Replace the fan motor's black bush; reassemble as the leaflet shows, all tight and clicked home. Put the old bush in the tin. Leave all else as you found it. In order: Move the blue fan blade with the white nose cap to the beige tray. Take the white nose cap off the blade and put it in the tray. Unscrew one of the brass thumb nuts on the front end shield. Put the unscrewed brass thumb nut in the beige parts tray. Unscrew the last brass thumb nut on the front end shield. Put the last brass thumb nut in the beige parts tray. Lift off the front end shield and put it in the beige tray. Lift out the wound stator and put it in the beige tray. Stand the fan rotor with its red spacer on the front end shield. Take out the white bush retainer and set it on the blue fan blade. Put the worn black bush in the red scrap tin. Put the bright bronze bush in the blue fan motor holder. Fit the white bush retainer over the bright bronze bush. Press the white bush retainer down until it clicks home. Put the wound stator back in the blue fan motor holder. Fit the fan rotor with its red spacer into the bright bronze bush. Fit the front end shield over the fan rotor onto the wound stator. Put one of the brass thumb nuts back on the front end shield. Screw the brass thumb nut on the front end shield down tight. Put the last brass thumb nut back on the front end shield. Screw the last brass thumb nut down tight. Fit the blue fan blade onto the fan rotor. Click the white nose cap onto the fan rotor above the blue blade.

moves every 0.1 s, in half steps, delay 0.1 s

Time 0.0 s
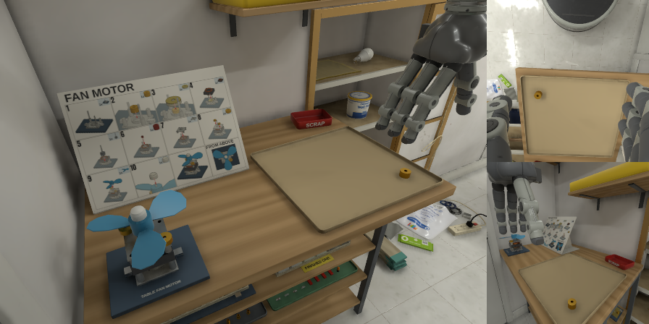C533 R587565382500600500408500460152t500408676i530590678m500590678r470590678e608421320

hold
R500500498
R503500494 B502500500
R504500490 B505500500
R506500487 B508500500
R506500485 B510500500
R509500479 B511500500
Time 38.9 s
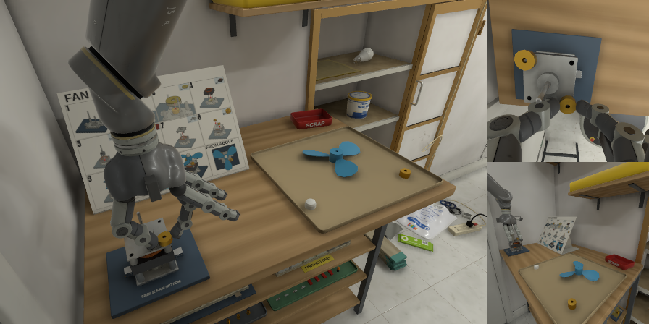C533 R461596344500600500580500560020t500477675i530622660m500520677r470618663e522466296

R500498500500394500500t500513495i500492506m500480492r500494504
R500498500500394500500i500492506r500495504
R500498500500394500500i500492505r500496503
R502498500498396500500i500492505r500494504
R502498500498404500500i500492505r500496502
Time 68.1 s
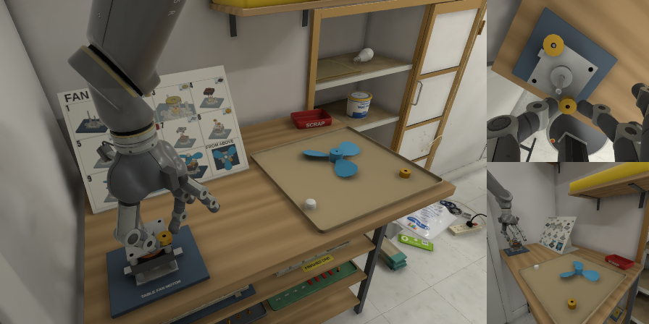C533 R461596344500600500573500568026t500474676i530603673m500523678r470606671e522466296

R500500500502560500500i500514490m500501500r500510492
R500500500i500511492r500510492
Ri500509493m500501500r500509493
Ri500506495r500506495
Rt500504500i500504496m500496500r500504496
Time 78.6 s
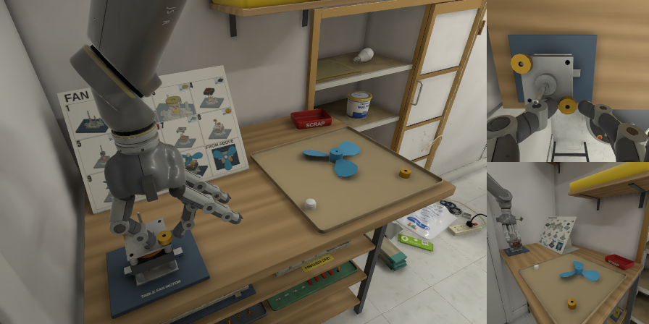C533 R461596344500600500593500537028t500473675i530624658m500525678r470623659e521467292

R500502500r500505496
Ri500502498
Rr500503497
hold
hold
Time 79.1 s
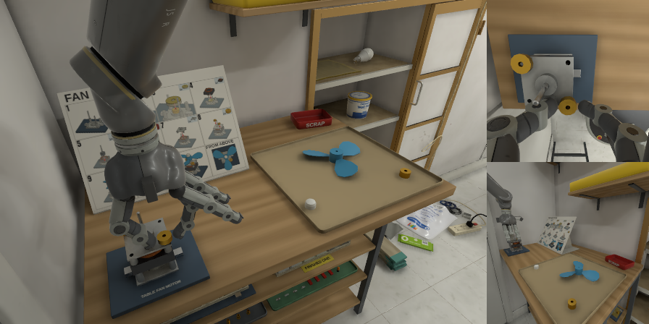C533 R461596344500600500593500537029t500473675i530623659m500525678r470625657e521468292

R500498500500498500500t500504500i500502498m500496500
hold
R500498500500498500500m500496500
R500500500500490500500t500504500m500496500
R500500500500452500500t500504499i500501499m500493498r500498502
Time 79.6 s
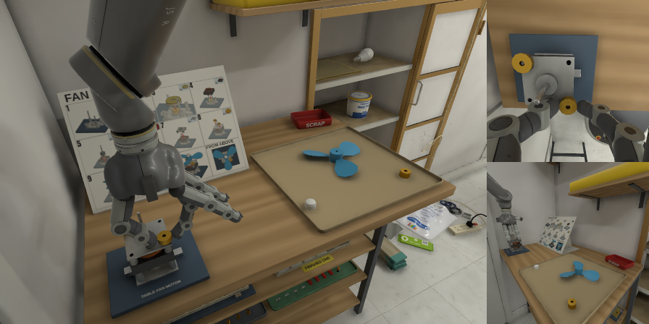C533 R461596344500600500591500541023t500476676i530622659m500522678r470625657e521467293

R500500500500414500500t500509497i500498502m500485494r500493506
R500500502500398500500t500513495i500494505m500478491
R500498500500394500500i500492507r500492506
R502498500500394500500t500514495i500491507m500479492r500492506
R502498500500394500500i500493505r500492506
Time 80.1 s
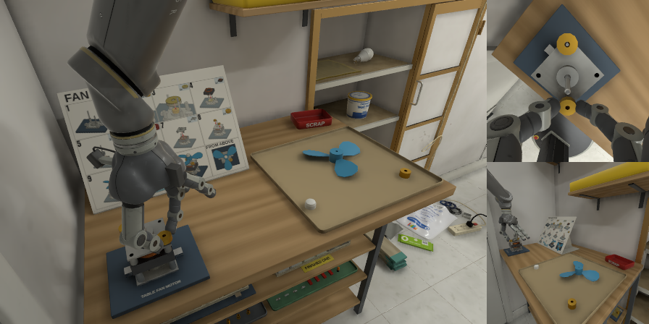C533 R461596344500600500521500598020t500477675i530614666m500520677r470616664e524463302

R500498500500394500500i500495504r500492505
R500498500500402500500r500492505
R502498500498440500500r500492505
R504496503498480500500r500492505
R506494503r500492505
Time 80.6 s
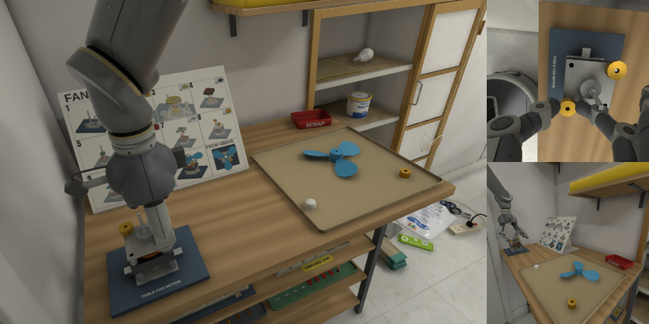C533 R460596343500600500454500589019t500477675i530607671m500520677r470604672e527461310

Ri500501499r500493504
hold
hold
Rt500507498i500503498m500489497r500500499
R502502500t500501500i500503498m500500501r500502499
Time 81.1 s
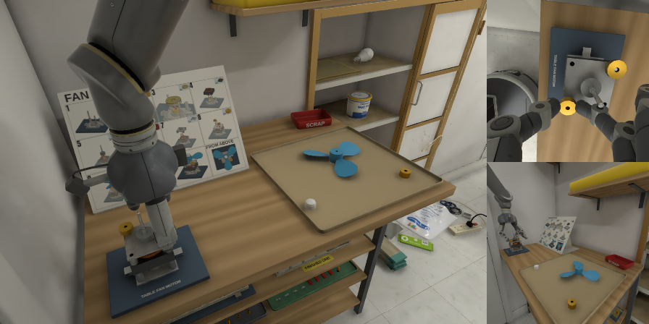C533 R460595343500600500454500589020t500477675i530603673m500520678r470597676e527461310

R502504500500504500500t500498500m500501500r500502499
R502504502500512500500t500497500m500502500
R504504503500548500500i500503498m500502499
R502502500500588500500
R500500498500604500500
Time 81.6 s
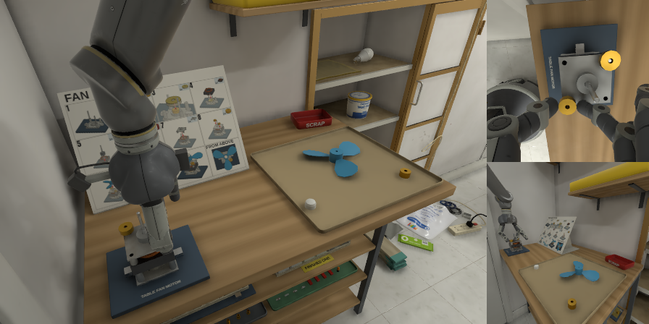C533 R461596344500600500490500599026t500474676i530603674m500523678r470599674e525462306

R500500498500606500500
R500500500500606500500t500499500i500512492m500501500r500511493
R500500500500604500500i500510494r500516490e485520453
R500500500500604500500i500516489r500516490
R500500498500598500500i500508494r500514490
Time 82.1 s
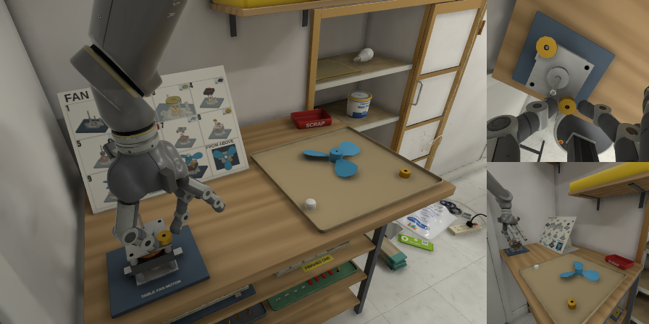C533 R461596344500600500580500561028t500473676i530612667m500524678r470613666e522466295

R500498500500560500500i500510492r500510492
Ri500508493r500508493
R500500502502502500500
hold
Ri500502498
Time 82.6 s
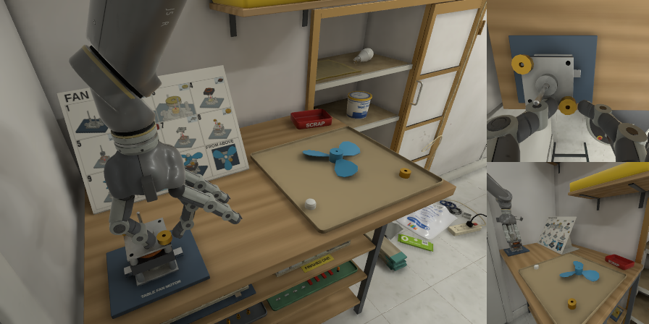C533 R461596344500600500593500537028t500473676i530624658m500524678r470624657e521468292

Rt500504500m500496500
R502500500500498500500t500505500
Rm500496500r500501500
R500500502500498500500t500502499m500497499
R500500502500490500500t500506497i500495504m500489496r500496504
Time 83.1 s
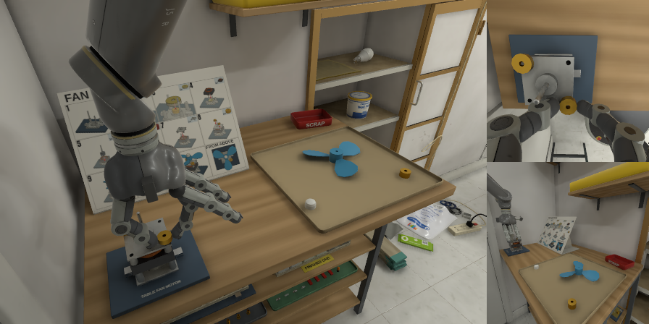C533 R461596344500600500593500538022t500476676i530624657m500522678r470625657e521468292

R500500500500452500500t500511495i500493506m500481492r500493506
R500500500500414500500t500513495i500493506m500479492r500493506
R502498502500398500500i500492506r500492506
R500498502500394500500i500492506r500492506
R500498500500394500500t500513496i500492506r500492506
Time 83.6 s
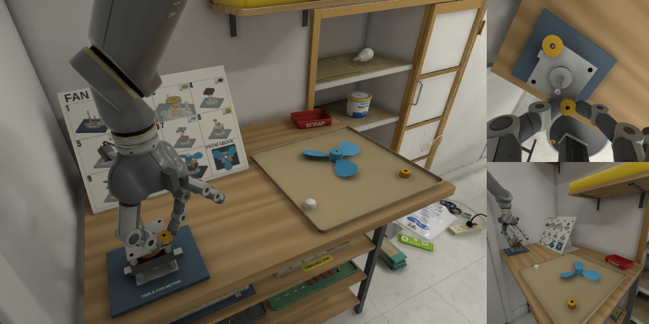C533 R461596344500600500540500591019t500477675i530614665m500520677r470615665e523464300

R500500500500394500500i500492505r500492505
R500498500500396498500i500492505r500492505
R502498500500404498500i500492505r500492505
R500498500498440500500i500492505r500492505
R500496500i500492504r500493504
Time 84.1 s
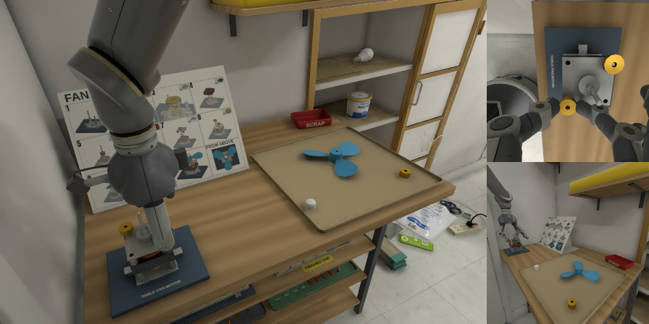C533 R461596344500600500456500590019t500478675i530603673m500520677r470604672e526461309

R502494502
R500494500
Ri500497501r500498501
R500498500500500500500
hold
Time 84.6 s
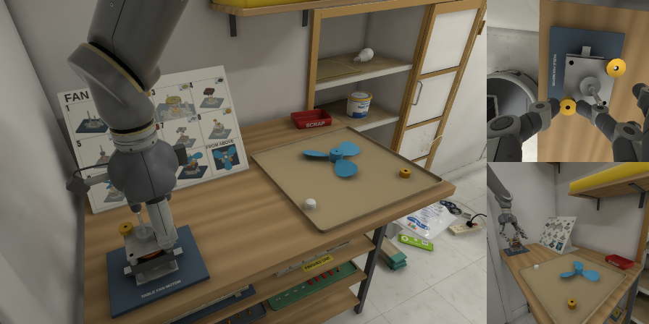C533 R461595344500600500455500589019t500478675i530596676m500520677r470599675e527461310

hold
R500494500
R502488500
R510482504500504500500
R519482507500510500500
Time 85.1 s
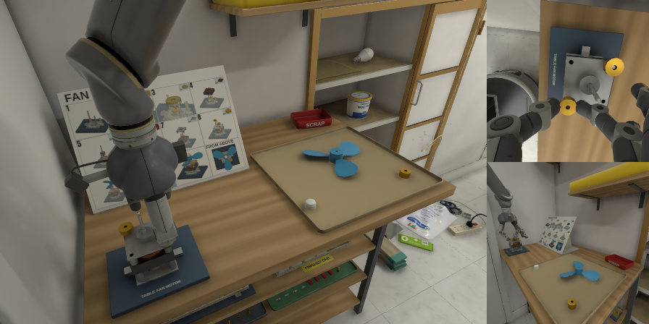C533 R461593344500600500456500590019t500478675i530595676m500520677r470598675e528459309

R536488514500518500500
R553494523500524500500
R568500529500530500500
R578506533500534500500
R584510534500536500500
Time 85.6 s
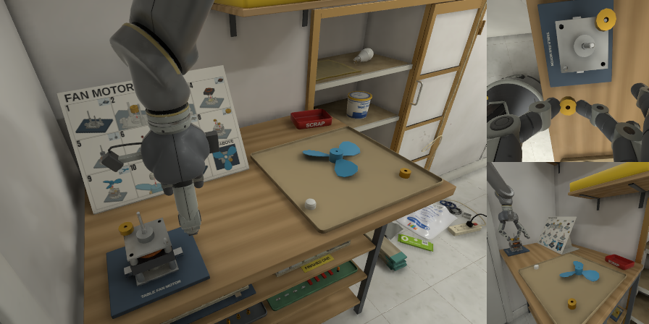C533 R477592350499600500479500598019t500478675i530595676m500520677r470598675e533451311

R584512534502536498500
R582514533502536498500
R582518533500536498500
R581518535500536500500
R583518536500536500500
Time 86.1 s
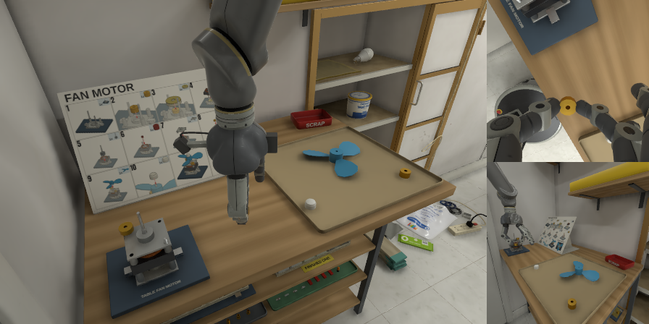C533 R500596360500600501515499599019t500478675i530595676m500520677r470598675e538446316

R582520533500536498500
R580522533502536498500
R582524533502536500500
R582524531500536500500
R580526533500536498500
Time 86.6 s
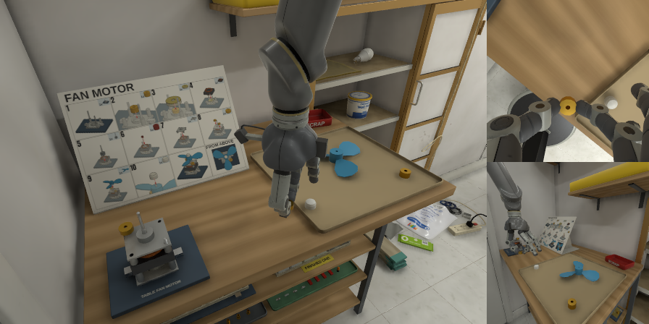C533 R520602368501600502545498589019t500478675i530595676m500520677r470598675e541446324

R578528533500536498500
R572528530502534500500
R567528527502530500500
R553528521500524500500
R540528515500520500500
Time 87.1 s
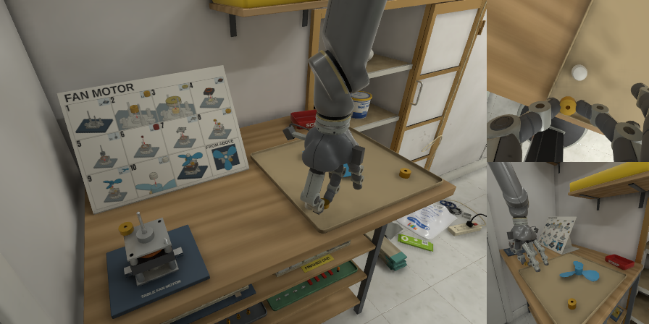C533 R541610376502600501572498569019t500478675i530595676m500520677r470598675e548450338

R525526510500514498500
R511526506500508498500
R502520502502504500500
R500512500
hold
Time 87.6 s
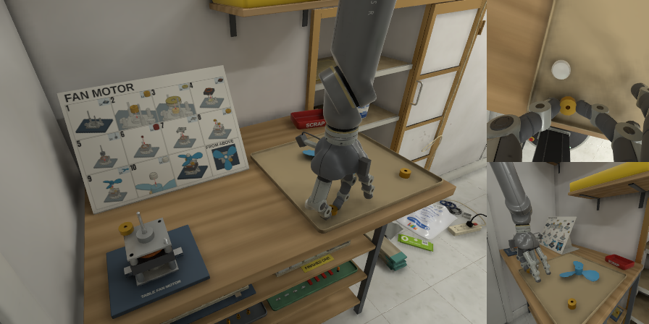C533 R545617378502600502577497563019t500478675i530595676m500520677r470598675e548454343

R500502500
hold
hold
Rt500509497m500485495
Rt500503499m500495498
R500496500t500499500m500501500
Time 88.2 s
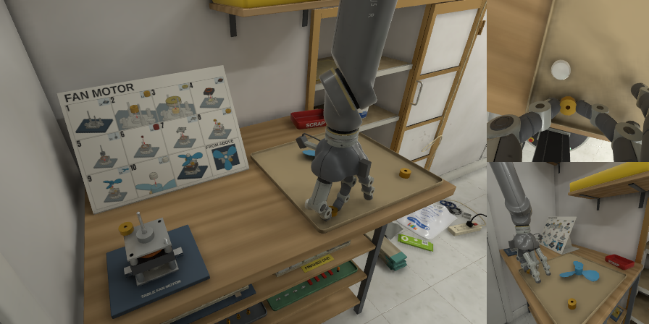C533 R545617378502600502577497563020t500478675i530595676m500520678r470598675e548455343

R500490500t500498500m500502500
R498482500t500496500m500503500
R494474497t500496500m500503500
R479466493498502500500t500487500i500514493m500512500r500513492
R458462487498506500500t500484500i500520489m500516500r500519488
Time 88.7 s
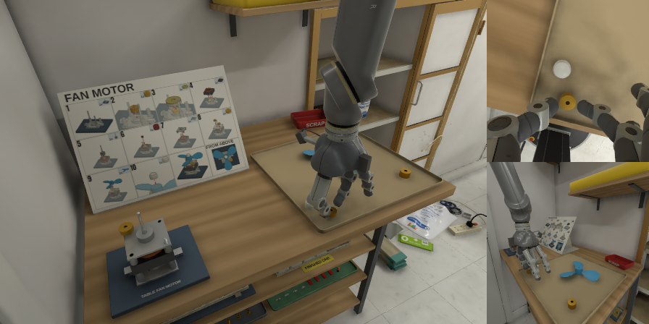C533 R543612377502600502577497563028t500473675i530595676m500525678r470598675e548451339

R436458482500506500500i500520488r500520487
R420454479500506500500t500491500i500516489r500515489
R410452478500508500500i500511491r500509492
R406454477500508500500i500508493r500506495
R405458475500508500500m500501500
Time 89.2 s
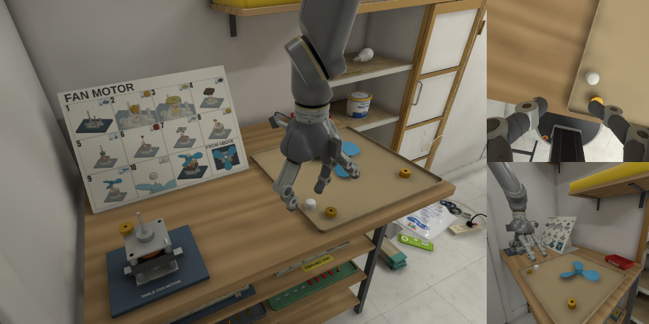C533 R523600372502600501582498558058t500458676i530621660m500540678r470621660e539447319

R405460475500508500500i500503497r500502498
R403460474498508502500i500503497
R403462476498508502500i500503497
R404464477500506500500i500503497
R403466474500506500500i500506495r500503497
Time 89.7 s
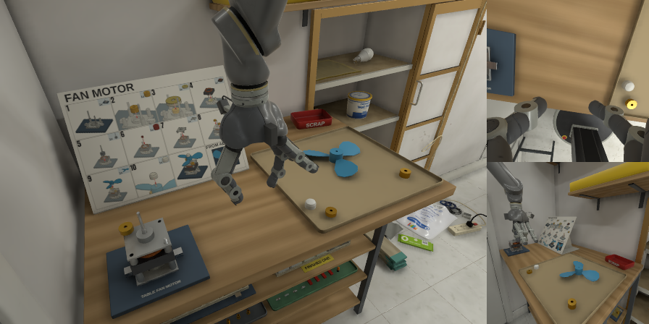C533 R496589365501600500586499551059t500458676i530618663m500540678r470620661e532449305

R401466474500508502500r500503497
R401468474500508502500r500503497
R401470474500508502500r500503497
R401474474500508502500r500503497
R401478474500506502500r500503497
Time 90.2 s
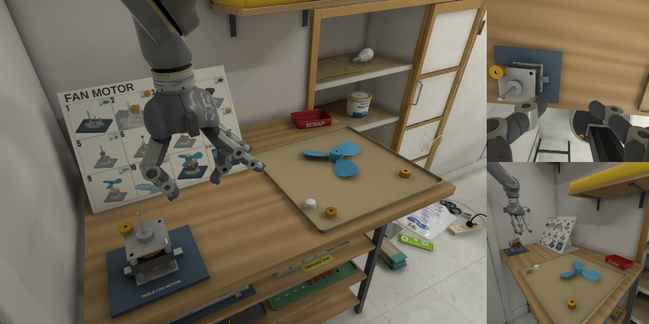C533 R469579358501600500590499544059t500458676i530624658m500540678r470617663e526458299

R406484477500506502500
R414490478500506502500r500505496
R426498480500506502500r500506495
R444510485500506502500
R461518492r500505496
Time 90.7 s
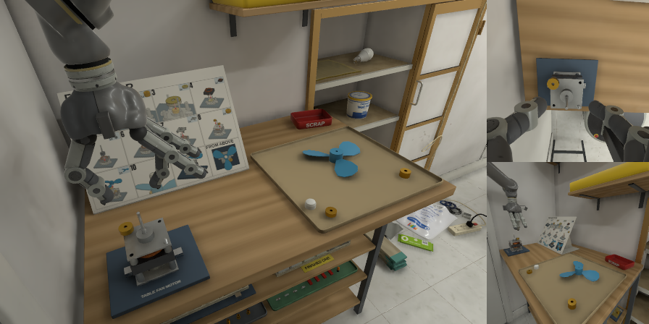C533 R445577352501600500592499538059t500458676i530624657m500540678r470618663e520473300

R478518497r500505496
R492514499499502504500r500505496
R498506500r500504497
hold
R500500500
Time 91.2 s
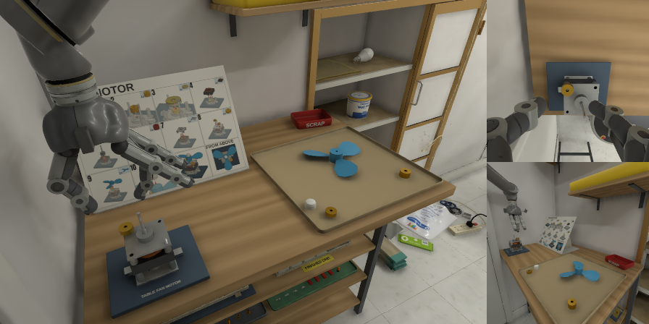C533 R441580351500600500593500536059t500458676i530624657m500540678r470624658e519477301

hold
Rt500504500m500496500
R502508500t500512500m500488500
R500520500
R500536498500498500500t500512500m500488500
R500544498t500512500m500488500
